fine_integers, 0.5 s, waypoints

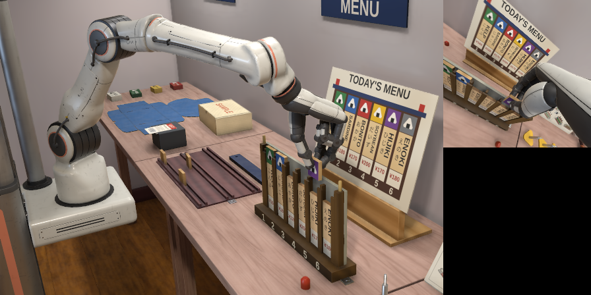R 538 -500 255, 2 1 -100, 100 2 2, 5, tips 22 52 177, 34 79 178, 9 78 178, -15 61 79, -31 59 72. Base. Camera -73 -1465 732, 34 87 -36, 92 -39 -8
53779,-49957,25517,21937,22397,264,481,2174,5242,17653,3370,7869,17790,884,7837,17775,-1470,6057,7938,-3119,5918,7220,0,0,0

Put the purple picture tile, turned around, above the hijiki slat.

54041,-49852,23917,21849,22301,259,0,2256,6737,17142,3250,7127,17523,801,7107,17389,-1431,6043,7970,-3048,5909,7222,-52,-39,-1
